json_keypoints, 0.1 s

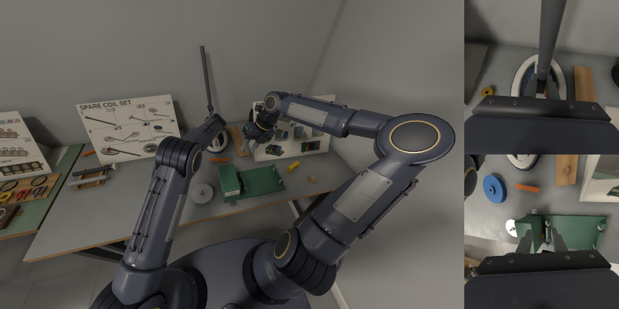R 463 -184 173, 4 36 -93, 3 -93 -36, 38. L 737 -72 82, 72 1 -70, 2 -100 0, 17. Base. Camera 47 -19 650, 64 -15 -76, -23 -97 0
{"right": {"points": [458.1, -227.0, 285.3, 462.5, -157.1, 183.6, 464.1, -211.4, 163.0]}, "left": {"points": [651.2, -74.0, 165.1, 737.8, -90.9, 81.6, 737.0, -53.8, 81.6]}, "base": [0.0, 0.0, 0.000]}

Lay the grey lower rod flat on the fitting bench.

{"right": {"points": [458.7, -226.9, 285.4, 463.0, -157.0, 183.7, 464.5, -211.4, 163.0]}, "left": {"points": [651.7, -73.5, 153.9, 736.8, -81.7, 69.2, 736.4, -61.8, 69.2]}, "base": [0.1, -0.1, 0.000]}
